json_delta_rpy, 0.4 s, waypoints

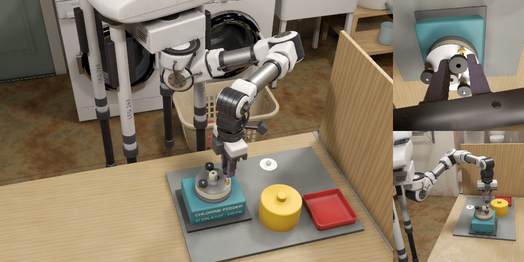R 657 -100 173, 0 -1 -100, 99 -15 0, 25. Base. Camera 1411 -679 1110, -64 41 -65, 54 84 0

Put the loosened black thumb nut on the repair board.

{"arm": {"position": {"x": -53.5, "y": 54.8, "z": -0.5}, "rotation": {"roll": 0.3, "pitch": -0.6, "yaw": -50.0}, "grip": 0.09}, "base": {"forward": 0.1, "left": 0.2, "turn_left": 0.0}}
